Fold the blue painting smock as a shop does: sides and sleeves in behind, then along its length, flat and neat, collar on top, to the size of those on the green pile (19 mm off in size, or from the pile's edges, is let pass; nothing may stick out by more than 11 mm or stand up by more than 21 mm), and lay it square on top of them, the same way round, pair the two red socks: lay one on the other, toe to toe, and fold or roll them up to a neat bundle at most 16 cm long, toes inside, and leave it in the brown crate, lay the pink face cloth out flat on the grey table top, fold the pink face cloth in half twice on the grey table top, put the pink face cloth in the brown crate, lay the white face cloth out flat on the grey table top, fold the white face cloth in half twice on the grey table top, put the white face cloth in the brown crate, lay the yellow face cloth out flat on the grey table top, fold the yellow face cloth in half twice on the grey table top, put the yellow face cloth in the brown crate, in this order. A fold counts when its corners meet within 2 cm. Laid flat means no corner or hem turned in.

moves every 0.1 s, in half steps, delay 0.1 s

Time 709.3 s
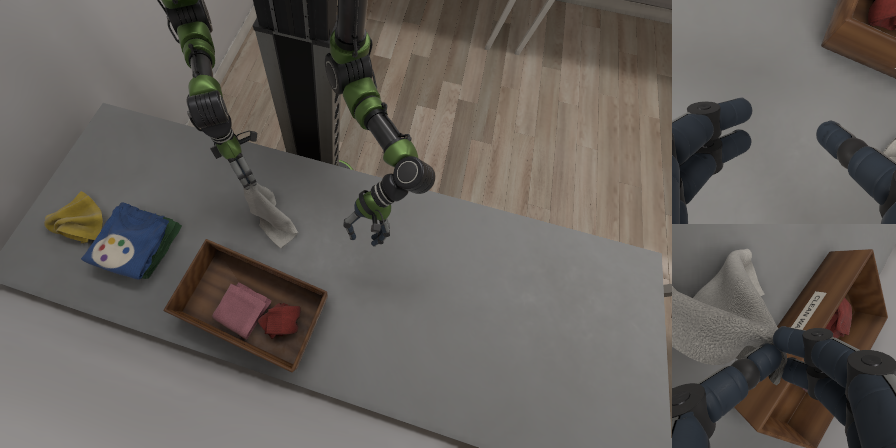C570 R436706354535574443539433437000t500490645i512502645m488503645e398655458 L519705312488591460401492513042t500530646i512471646m488471647e508657411

R482532533
R480534533502500500500
R480534533502500502500
R480534535504500503500
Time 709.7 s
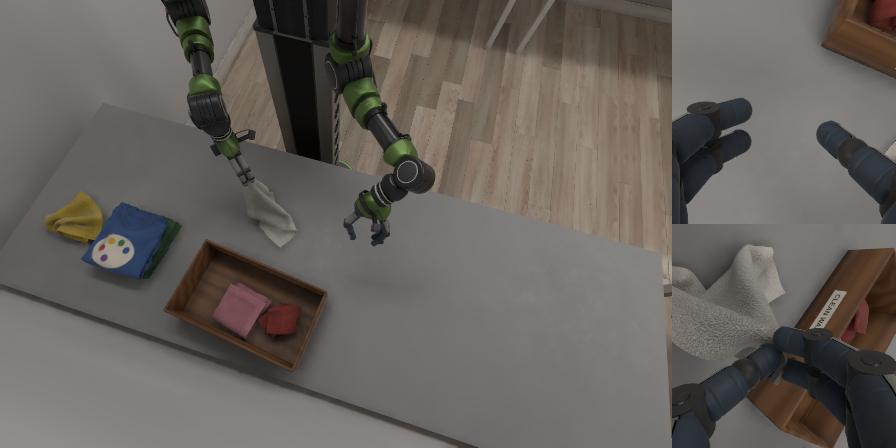C570 R433713360534575444540434436000t500490645i512502645m488503645e397654463 L519705312488591459401493513042t500530646i512471646m488471647e508657411

R482532535504500503500
R480532533504500503500
R480532533504500503500
R480532533506500503500
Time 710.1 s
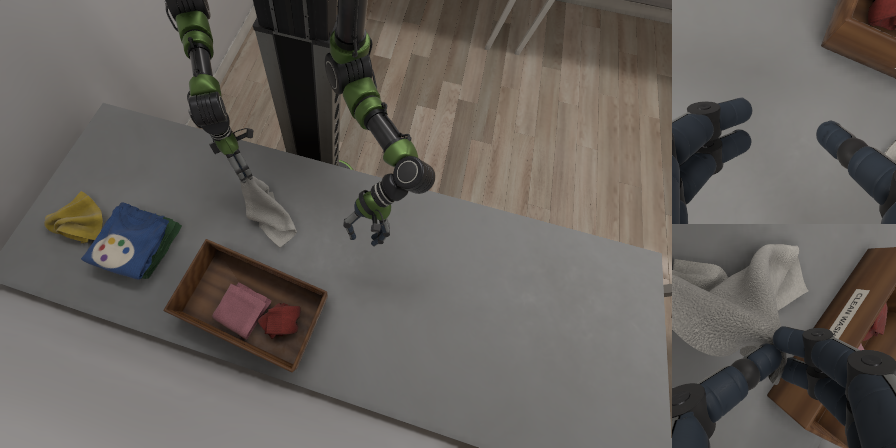C570 R429719366533577445541436434000t500490645i512502645m488503645e397652468 L519705312488591459401493513042t500530646i512471646m488471647e508657411

R480532535506500503500
R480532535506500503500
R480532533
R480534535504500503500
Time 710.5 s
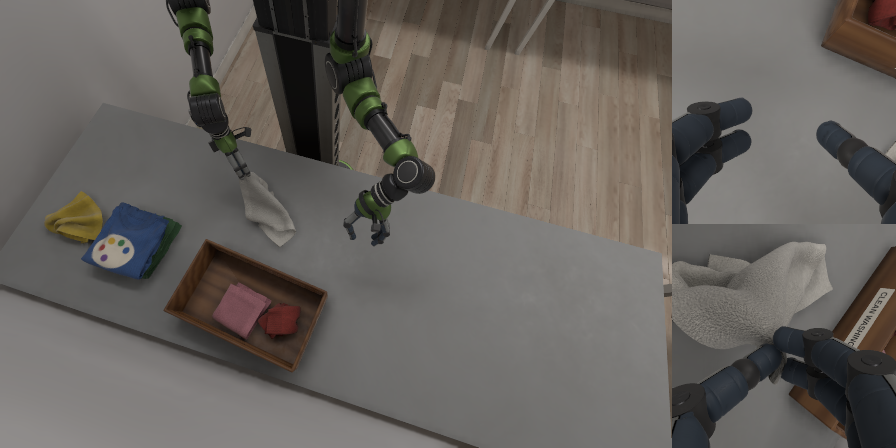C570 R425725372532579448542439433000t500490645i512502645m488503645e397651471 L519705312488591459401493513042t500530646i512471646m488471647e508657411

R480534535506500503500
R480532533506500503500
R480532533506502503500
R480532533503502505500
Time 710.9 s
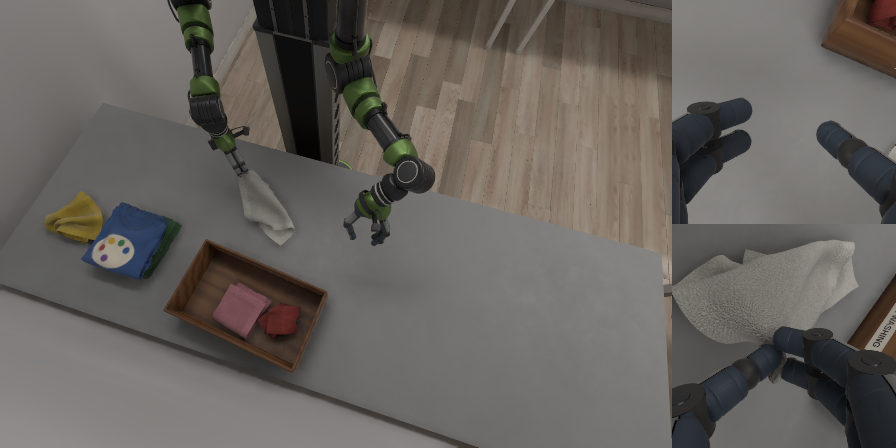C570 R422731378530581450543442431000t500490645i512502645m488503645e398650474 L519705312488591459401493513042t500530646i512471646m488471647e508657411

R482530533505500505500
R480526533506500503500
R480524533506500503500
R480524533506500503500
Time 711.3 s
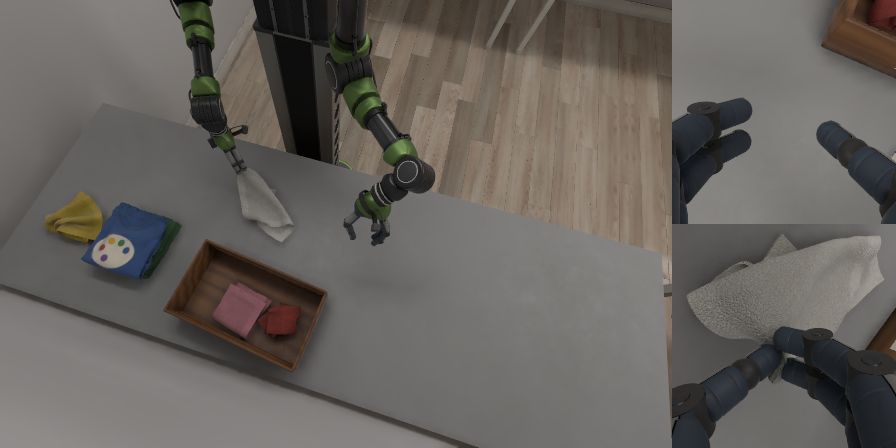C570 R418737384528584453544445429000t500490645i512502645m488503645e399649478 L519705312488591459401493513042t500530646i512471646m488471647e508657411

R480524533505500505500
R480524533505500505500
R482524533506500503500
R480524533506500503500
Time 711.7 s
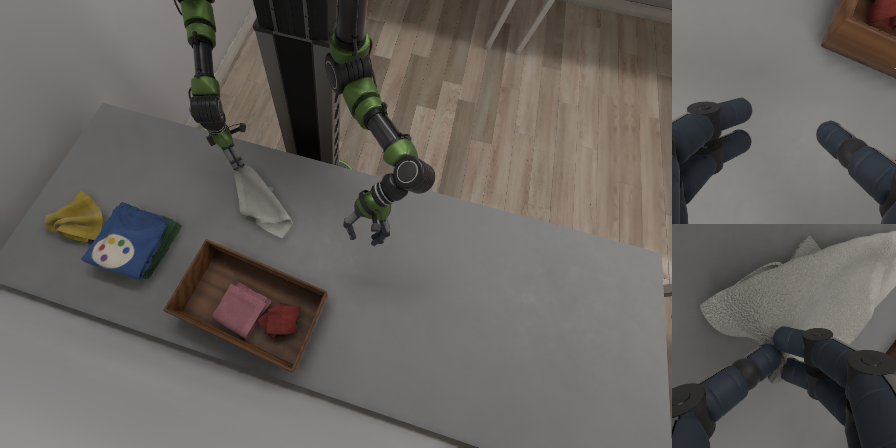C570 R414742390526586456545449427000t500490645i512502645m488503645e401648480 L519705312488591459401493513042t500530646i512471646m488471647e508657411

R480524533506500503500
R480524533507500505500
R480518533
R480514533506500503500
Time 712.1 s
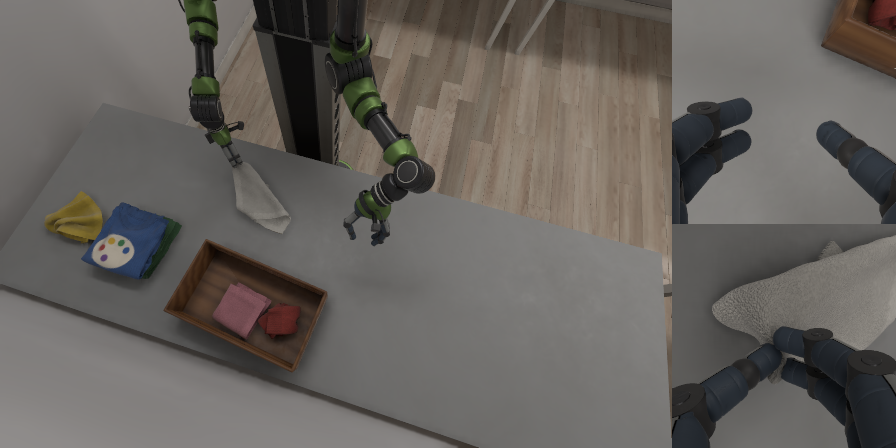C570 R411745395525588459546452425000t500490645i512502645m488503645e403647481 L519705312488591459401493513042t500530646i512471646m488471647e508657411

R480512533506500503500
R480510531506502503500
R480510531506502503500
R480510533506500503500
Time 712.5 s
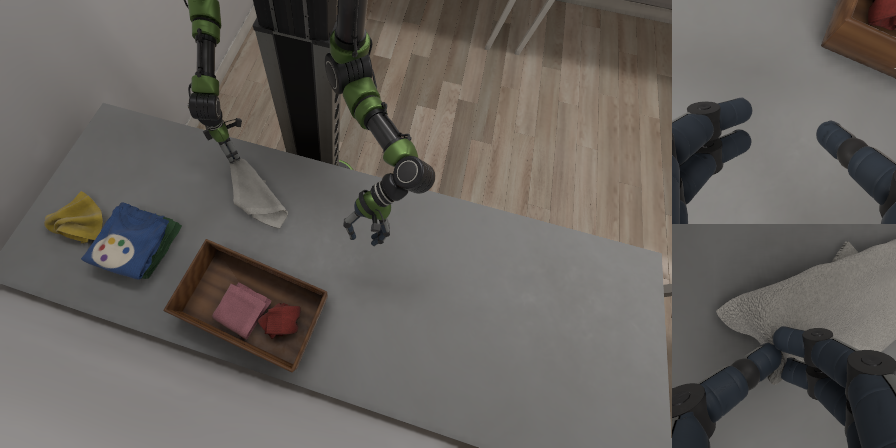C570 R407748401523589462547455424000t500490645i512502645m488503645e407646483 L519705312488591459401493513042t500530646i512471646m488471647e508657411

R480510533505500505500
R480508531
R486506520
R492502511
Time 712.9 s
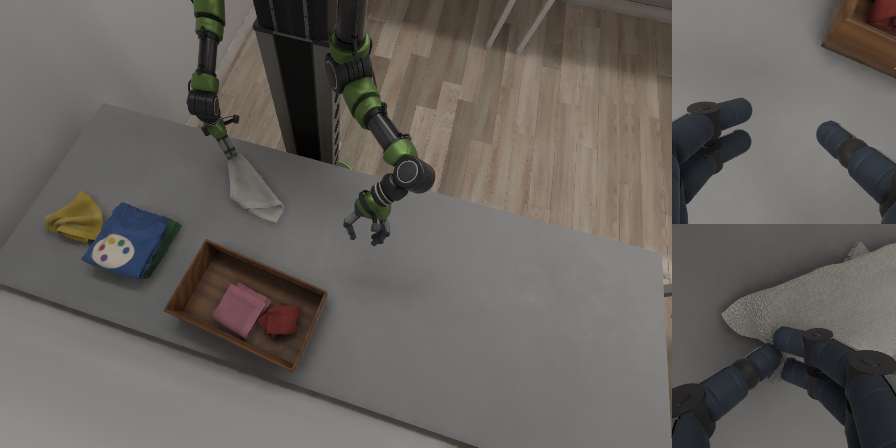C570 R404750407521591464548459422000t500490645i512502645m488503645e412645484 L519705312488591459401493513042t500530646i512471646m488471647e508657411

hold
hold
R500500500
hold
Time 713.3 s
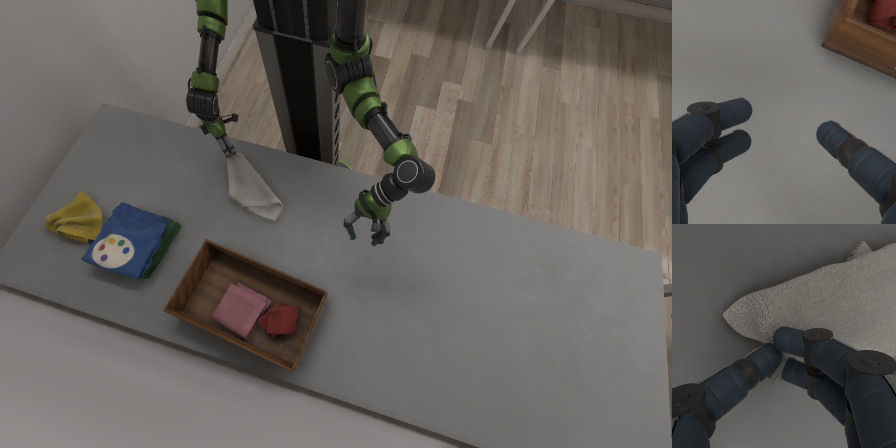C570 R403750408521591464548459422000t500490645i512502645m488503645e414645485 L519705312488591459401493513042t500530646i512471646m488471647e508657411

R503490494498500498500
R504476489496500497500
R507464485494500497500
R509462483493500495500
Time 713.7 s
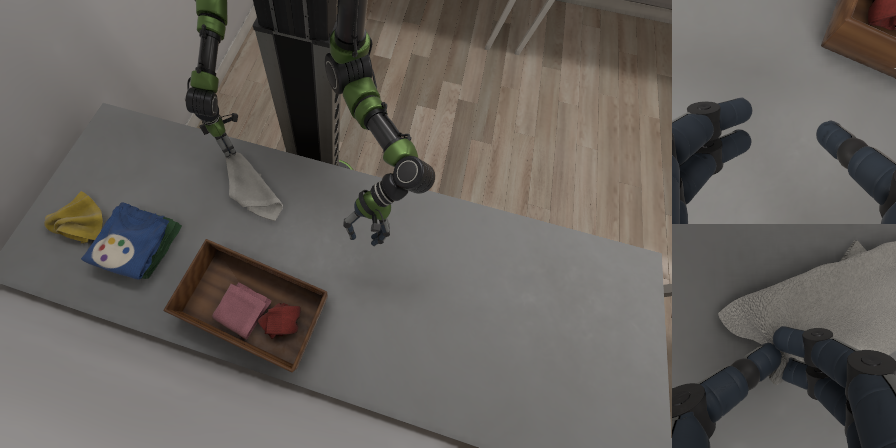C570 R403748407521591464547458423000t500490645i512502645m488503645e414644485 L519705312488591459401493513042t500530646i512471646m488471647e508657411

R509460481491500494500
R507462481491500494500
R507462481493500495500
R507462483493500495500
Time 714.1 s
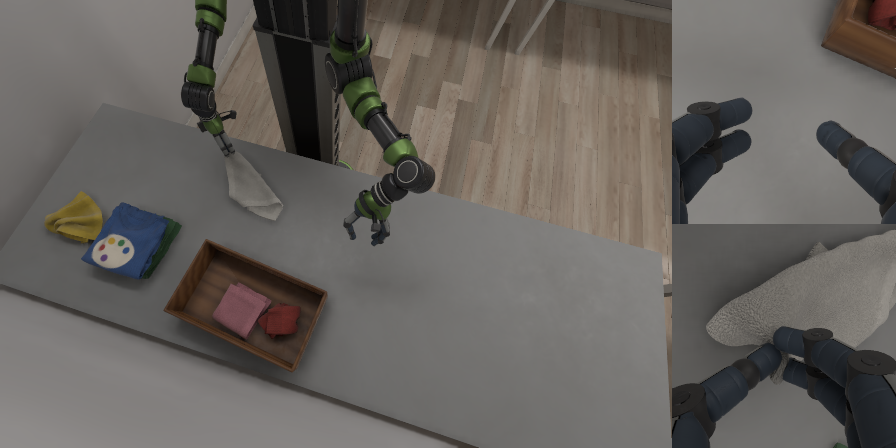C570 R405741403524588459546453425000t500490645i512502645m488503645e414643487 L519705312488591459401493513042t500530646i512471646m488471647e508657411

R507460481492500497500
R509460481490500496500
R512462478493498495500
R515464474493498495500
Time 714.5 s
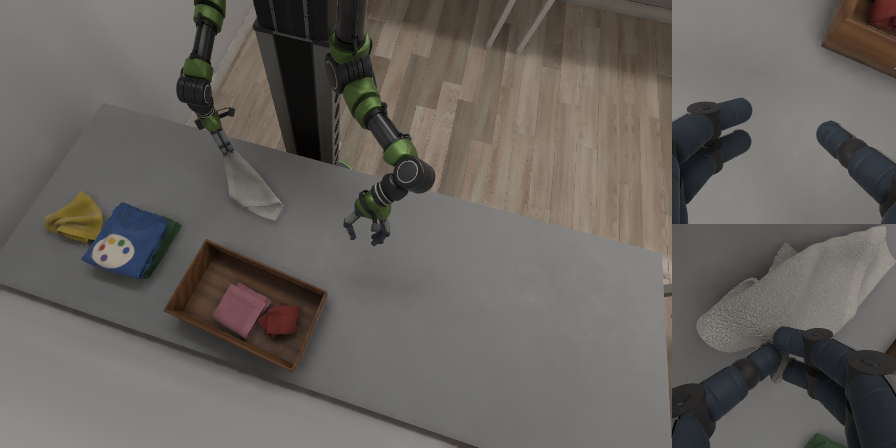C570 R406734400526586455545448427000t500490645i512502645m488503645e414642489 L519705312488591459401493513042t500530646i512471646m488471647e508657411

R515464470493498495500
R515464470493498495500
R515462470492498497500
R517462471494498497500
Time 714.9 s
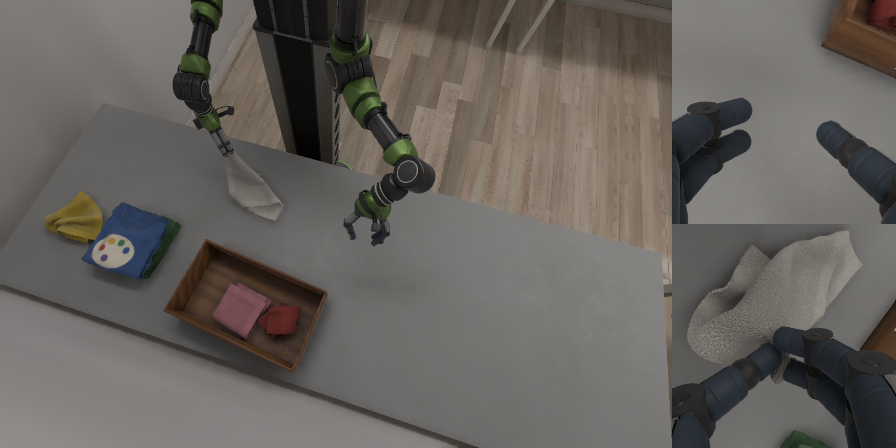C570 R409727394530582452544443430000t500490645i512502645m488503645e411642489 L519705312488591459401493513042t500530646i512471646m488471647e508657411

R518462469493498495500
R518464469493498495500
R515464470493498495500
R517464471493498495500
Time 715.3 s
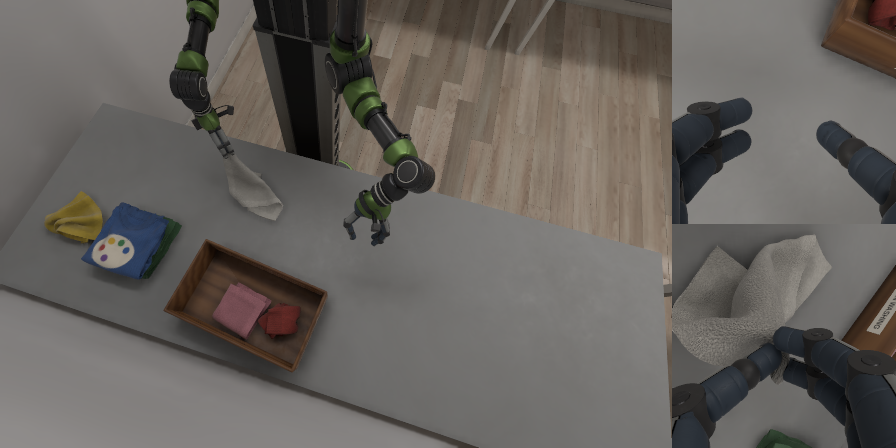C570 R412721389532580449543440433000t500490645i512502645m488503645e408643488 L519705312488591459401493513042t500530646i512471646m488471647e508657411

R517462471495498495500
R517464471494498497500
R512472478494498497500
hold
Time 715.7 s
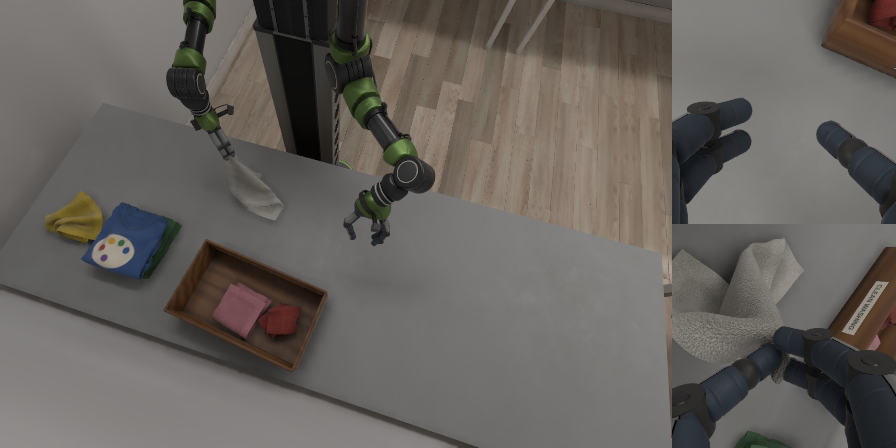C570 R415714383534577447543437435000t500490645i512502645m488503645e406644486 L519705312488591459401493513042t500530646i512471646m488471647e508657411

hold
hold
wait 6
R500500500 B500500499
R500500498500498500500 B500501497
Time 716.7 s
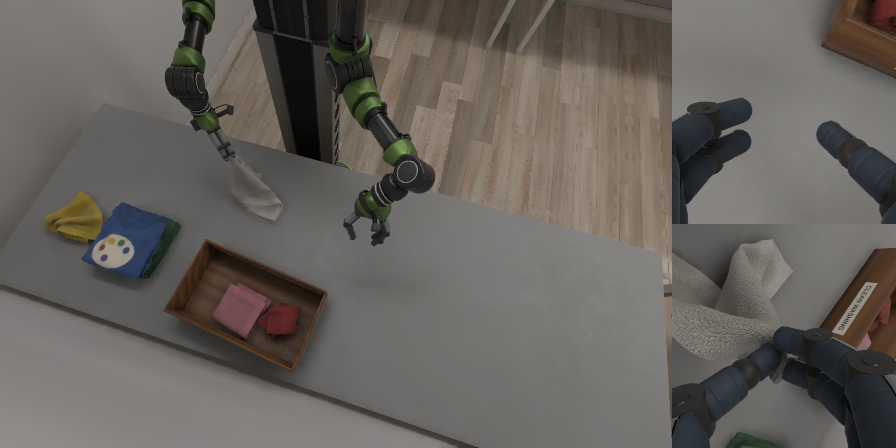C570 R416713382535576446542435437000t500490645i512502645m488503645e405644486 L519705312488591459401493513042t500530646i512471646m488471647e508657411

R501500496 B499502496
R501498496 B499502495
R501498494500498500500 B499502494
R501498494500496500500 B499502492
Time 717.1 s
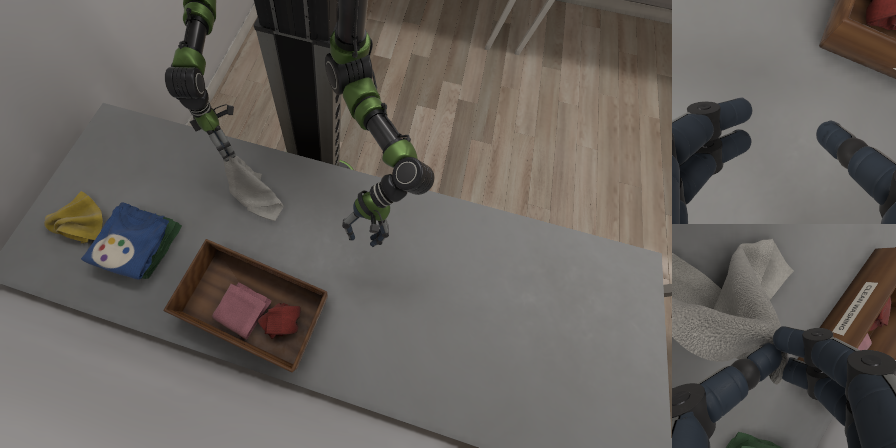C570 R416713382535576446542435436000t500490645i512502645m488503645e407645486 L518705312487591460401493514042t500530646i512471646m488471647e508657411

R501500492500494500500 B498503491
R501500492 B498503490
R502500490500496500500 B498503489
R502500490500494500500 B498504488
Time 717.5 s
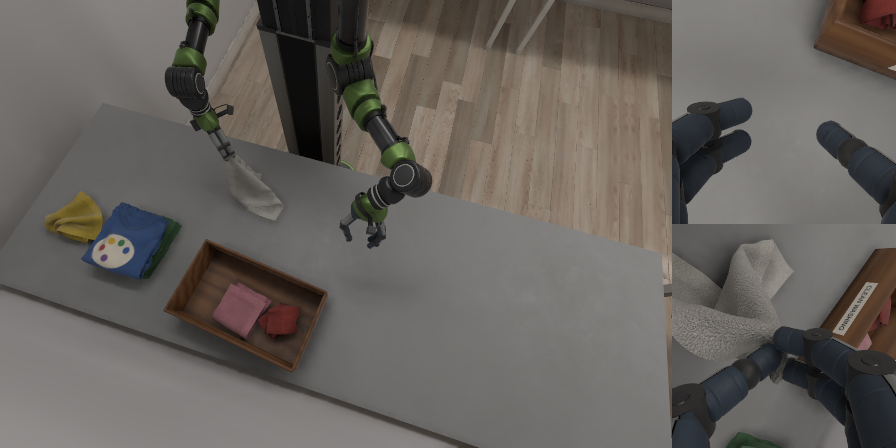C570 R416713382535576446542435436000t500490645i512502645m488503645e409646486 L516705311486591460402493517042t500530646i512471646m488471647e508657410

R502500488500492500500 B498504487
R502498486500492500500 B498504486
R502498486500494500500 B497505485
R502498486500492500500 B497505483
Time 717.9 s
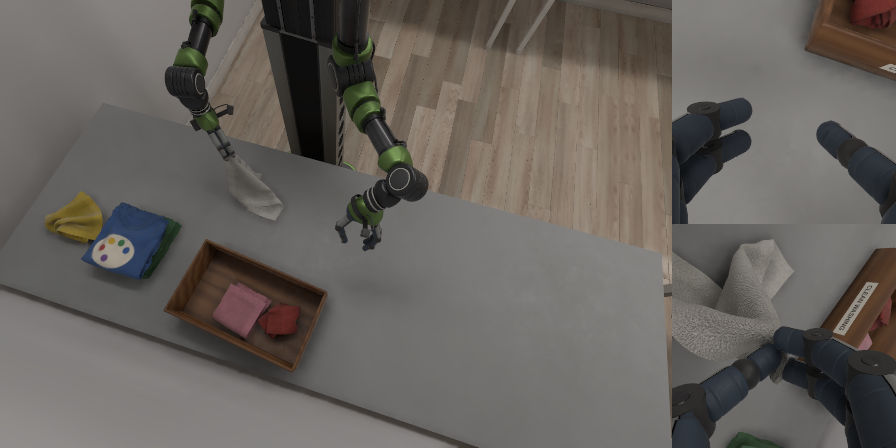C570 R416713382535576446542436436000t500490645i512502645m488503645e413647486 L513705309485591461402493521042t500530646i512471646m488471647e509657408

R505500485500492500500 B497505482
R503500482500492500500 B497506482
R503500482500492500500 B497506482
R503500482500490500500 B497506481
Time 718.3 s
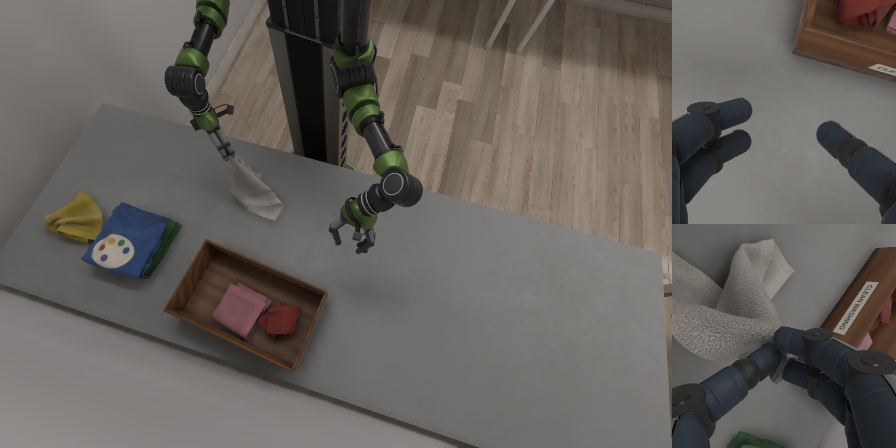C570 R416713382535576446542436436000t500490645i512502645m488503645e417649486 L508705307483591461404493526042t500530646i512471646m488471647e510657407

R503498480500490500500 B497506479
R503498480500490500500 B497507478
R503498480500488500500 B496507478
R503500480500488500500 B496507478
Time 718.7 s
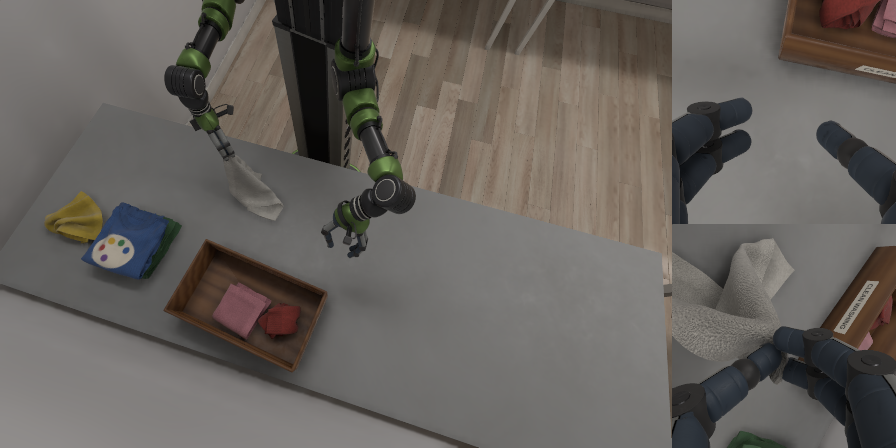C570 R416713382535577446542436436000t500490645i512502645m488503645e422651485 L503705305480591463405493532042t500530646i512471646m488471647e511657404

R505500481500488500500 B496507478
R504498478498490500500 B496507477
R504498476498488500500 B496507476
R504500478500488500500 B496508476
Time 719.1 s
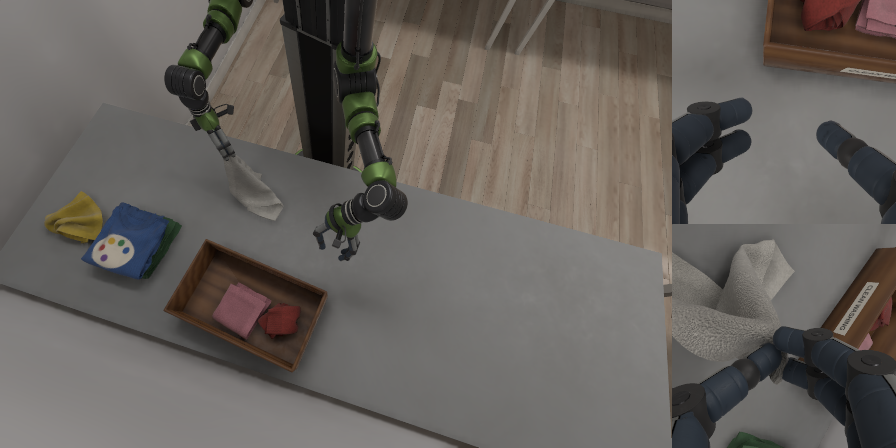C570 R416713382535576446542436436000t500490645i512502645m488503645e427652484 L497705303478591464408493538042t500530646i512471646m488471647e511657402

R504500476500488500500 B496508476
R504500476500488500500 B496508476
R504498476500488500500 B496508475
R506498479500488500500 B496508475
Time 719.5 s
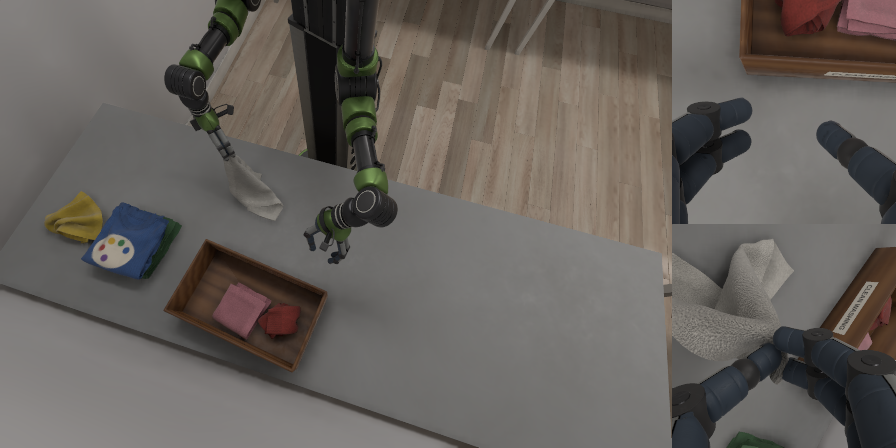C570 R416713382535576446542435436000t500490645i512502645m488503645e433654482 L490705302475591466411493546042t500530646i512471646m488471647e512657398

R506498479500488502500 B496507475
R504500478500488500500 B496507476
R504500478500488500500 B496508476
R504498476500488500500 B496508475
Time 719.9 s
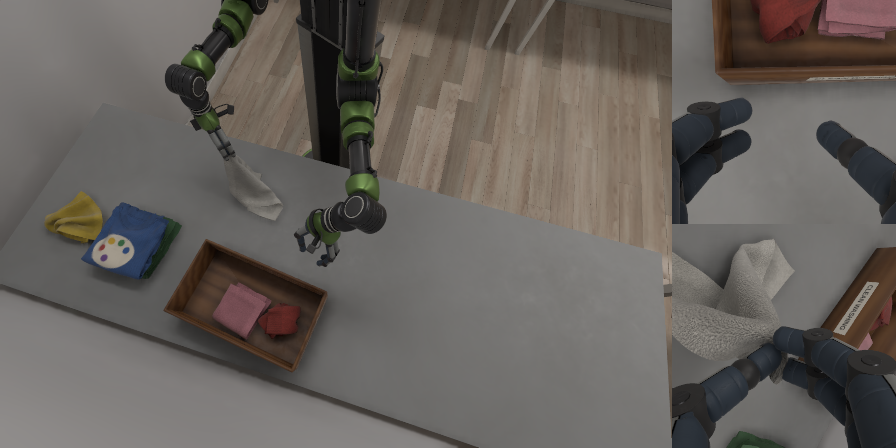C570 R416713382535577446542436436000t500490645i512502645m488503645e436655481 L483705301473591468415493551042t500530646i512471646m488471647e513657396

R506498477500488500500 B496508475
R504498476500488500500 B496507476
R504500478500488500500 B496507477
R504498478498490500500 B496507477
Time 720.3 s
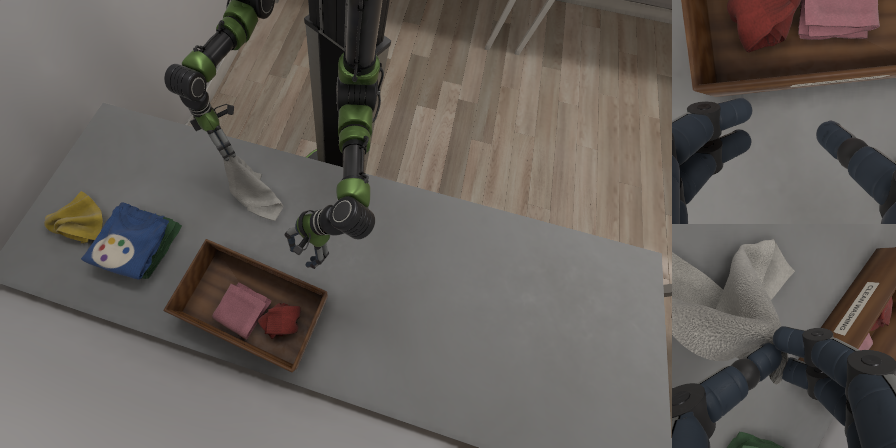C570 R416713382535577446542436436000t500490645i512502645m488503645e442656478 L476705300470591470419492558042t500530646i512471646m488471647e513657392

R505500481498490500500 B497507478
R505498481500490500500 B497507478
R503498480500490500500 B496507478
R503498480500490500500 B496507479
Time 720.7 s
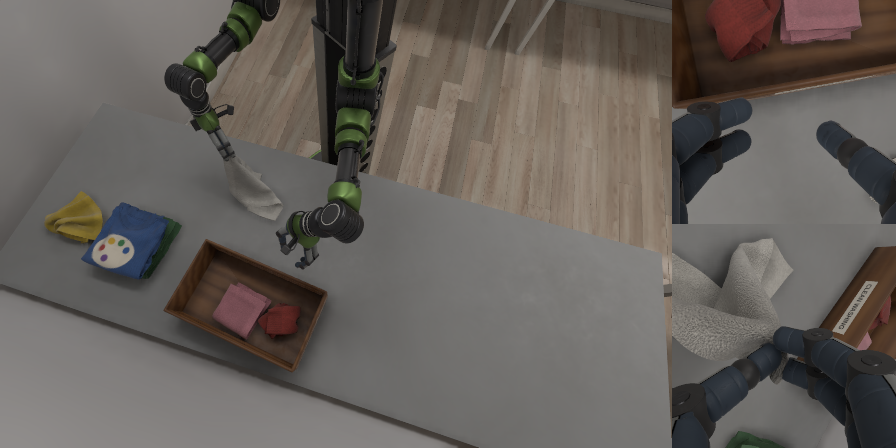C570 R416713382535576446542436436000t500490645i512502645m488503645e445657477 L469705300468591472423493564042t500530646i512471646m488471647e513657390

R505498483500490500500 B497506480
R505498483500490500500 B497506481
R503500484500490500500 B497506482
R503498484500490500500 B497506482
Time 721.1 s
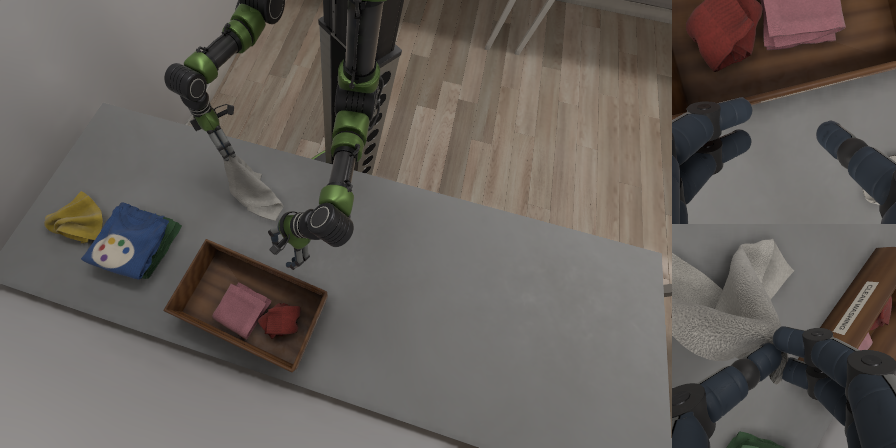C570 R416713382535577446542436436000t500490645i512502645m488503645e447657475 L465705301467591474427492568042t500530646i512471646m488471647e513657388

R505500485500492500500 B497505483
R504498487500492500500 B497505484
R504498487498494500500 B498505485
R502498488498494500500 B498504486
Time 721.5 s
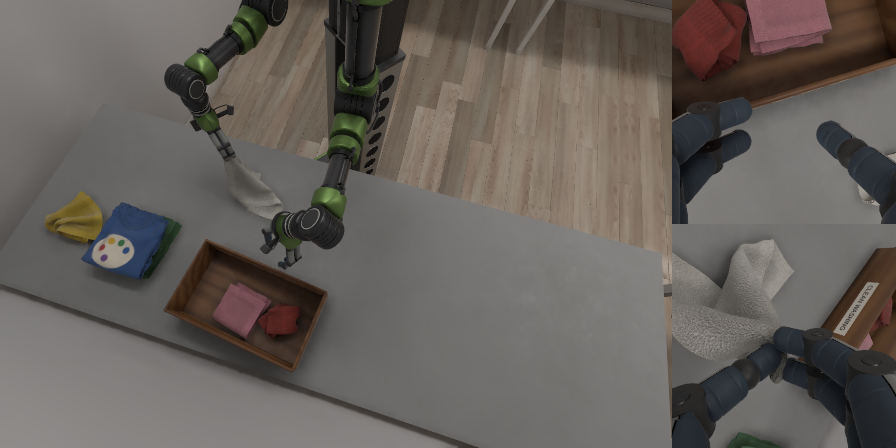C570 R416713382535577446542436436000t500490645i512502645m488503645e450657473 L459705301465591476431493572042t500530646i512471646m488471647e512657385

R502500488500494500500 B498504488
R502500490500494500500 B498504489
R503498492500494502500 B498503489
R503498492 B498502490
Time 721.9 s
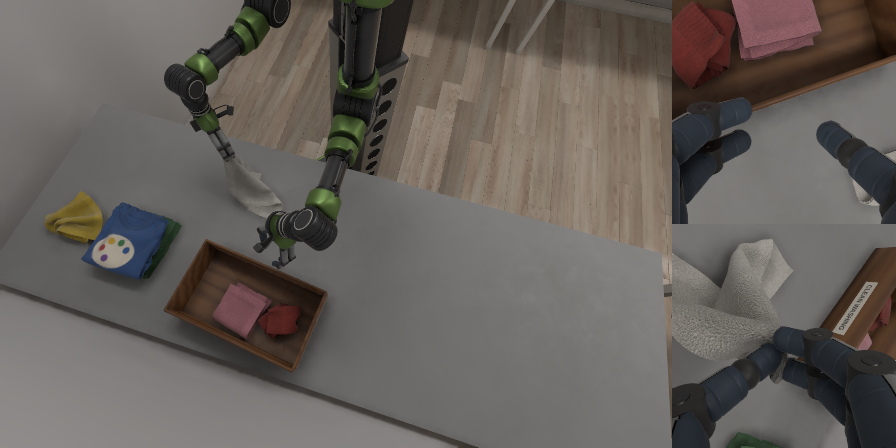C570 R416713382535576446542436436000t500490645i512502645m488503645e452657472 L456705302464591477434493575042t500530646i512471646m488471647e512657384

R503498494500496500500 B499502492
R501498496500496500500 B499502493
R501500496 B499502494
R501500496500498500500 B499502495
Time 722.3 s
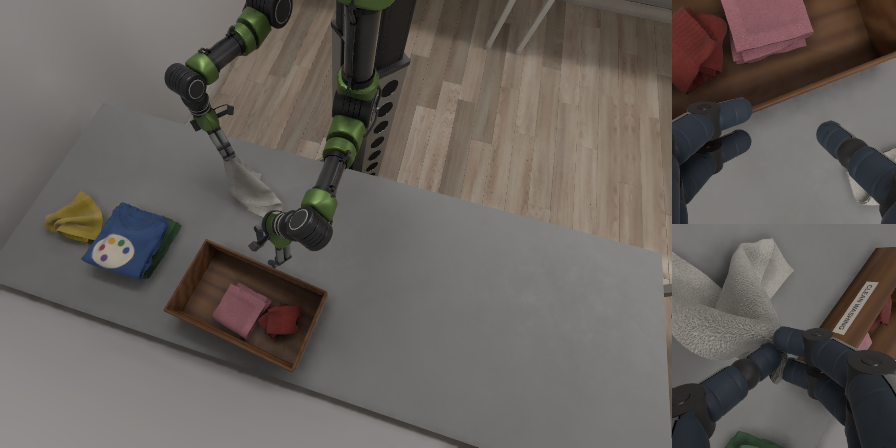C570 R416713382535577446542436436000t500490645i512502645m488503645e453657472 L454705302464591478435493576042t500530646i512471646m488471647e512657383

R502498498500498500500 B499501497
R502498498 B500501498
hold
hold
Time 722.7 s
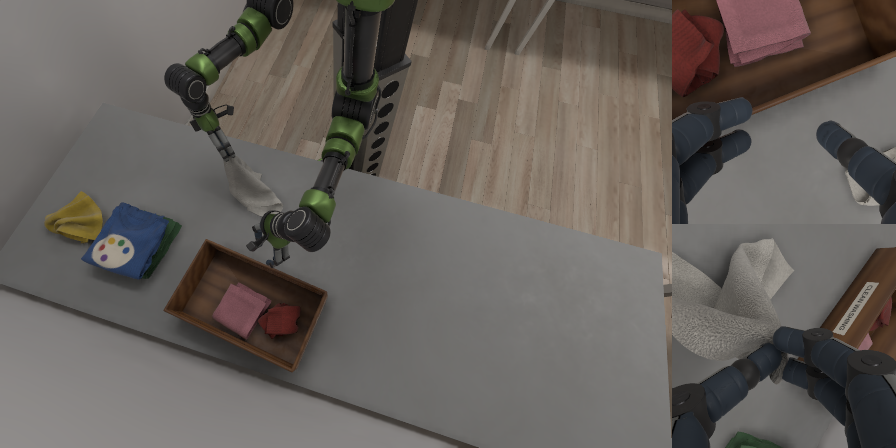C570 R416713382535577446543436436000t500490645i512502645m488503645e453657471 L453705302463591479436492577042t500530646i512471646m488471647e512657383

hold
hold
hold
R508506512502500500500 L491506519498506498500
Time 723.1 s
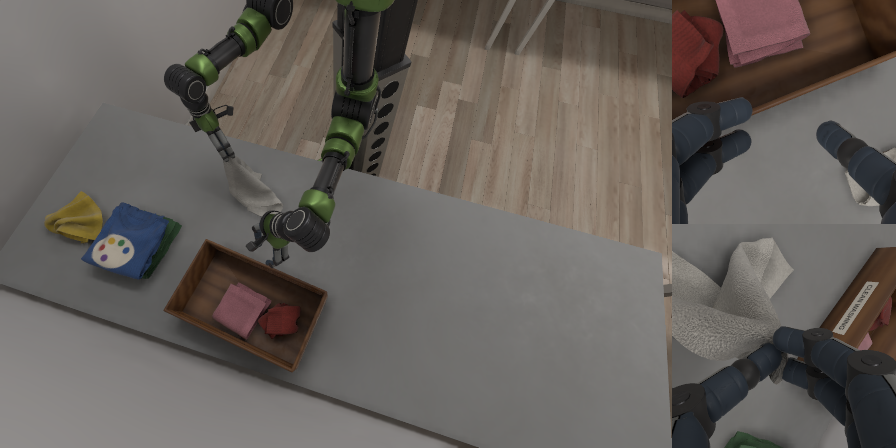C570 R416713381535577446543436436000t500490645i512502645m488503645e453657471 L453705302464591479436493577042t500530646i512471646m488471647e512657383

R515516521504500503500 L480514535495514493500
R519522530504502503500 L469518548493518491500
R519524532504502503500 L467518551493518491500
R519522532504502503500 L469518551493518493500
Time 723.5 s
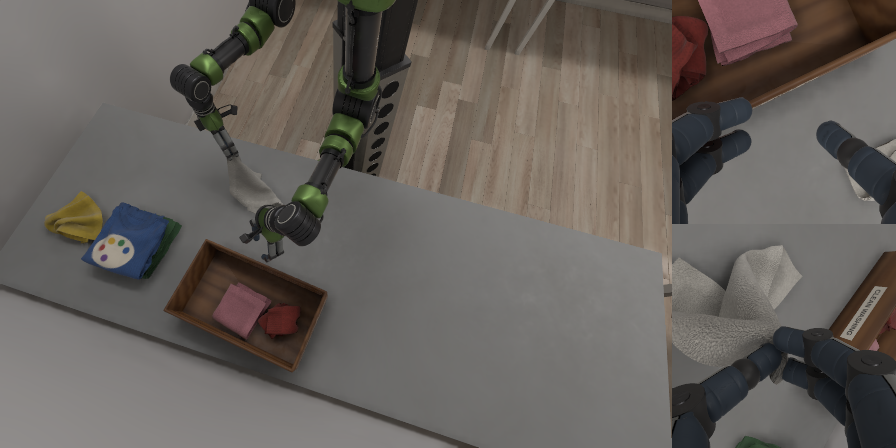C570 R418716385534578448543438435000t500490645i512502645m488503645e455657473 L449708308466592479442497582042t500530646i512471646m488471647e513657384

R519522530506502503500 L469520551493520493500
R519522530 L469520549493520493500
R520522528506502503500 L468520547493520493500
R518524527506502503500 L471520550495518491500
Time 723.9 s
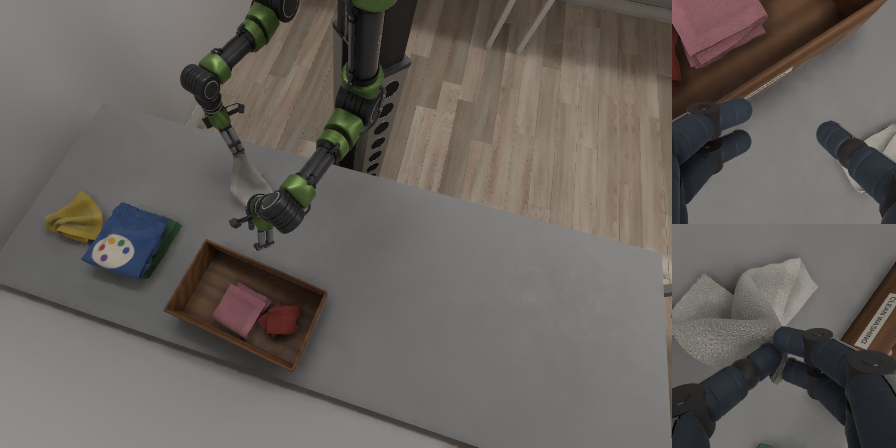C570 R421720390532580449543440433000t500490645i512502645m488503645e458657478 L443711317468592479452504588042t500530646i512471646m488471647e515657386

R514526525506502503500 L473520550496518489500
R512526524506502503500 L475520550496518489500
R512526526506502503500 L475520550496518489500
R512526526506502503500 L475520550498518489500
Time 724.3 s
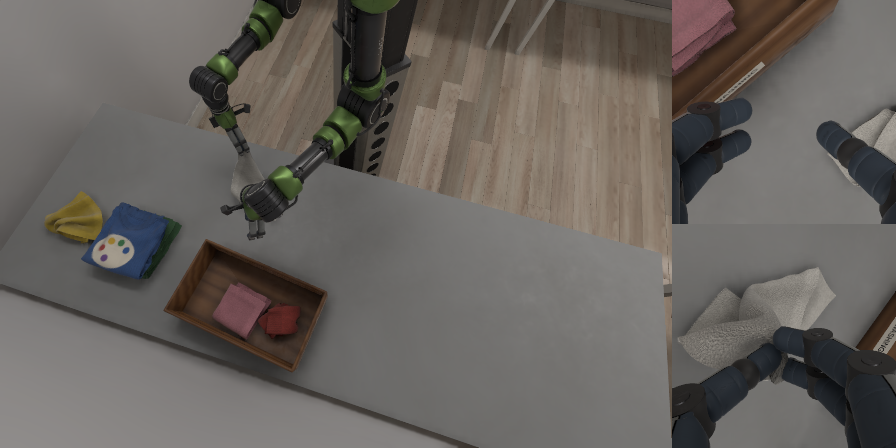C570 R423725394530582452543443430000t500490645i512502645m488503645e460657481 L438715325472594479463509592042t500530646i512471646m488471647e517657385

R512526524505502505500 L475520549498518489500
R512526524505502505500 L475520549498520489500
R512526524505502505500 L475520549496520489500
R510526524506502503500 L475520550496518489500
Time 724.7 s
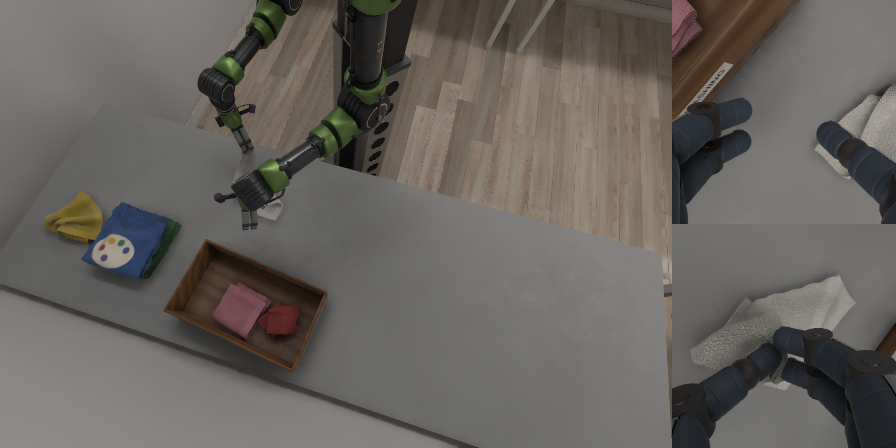C570 R425730399527585455544447428000t500490645i512502645m488503645e461656484 L433719334476595481475513596042t500530646i512471646m488471647e517657383

R510528524506502503500 L475520550496518489500
R510530526508502503500 L475522552498520489500
R507532528508502503500 L474524556500522488500
R506532525507504505500 L476526559502524488500
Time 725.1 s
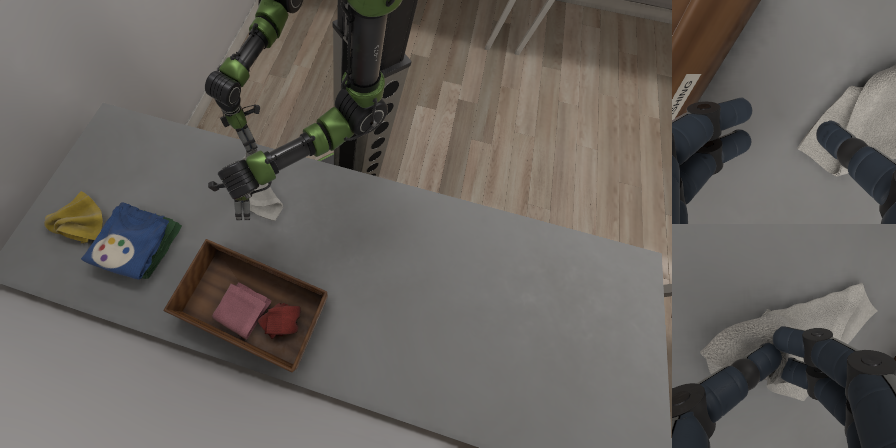C570 R426736404525587458544451425000t500490645i512502645m488503645e462656486 L427724344482596481490517598042t500530646i512471646m488471647e514657380

R506532525507504505500 L476526559500524488500
R505532527507504505500 L476526559500524488500
R505534527508502503500 L474526558500524488500
R505534527508502503500 L476526559500524488500
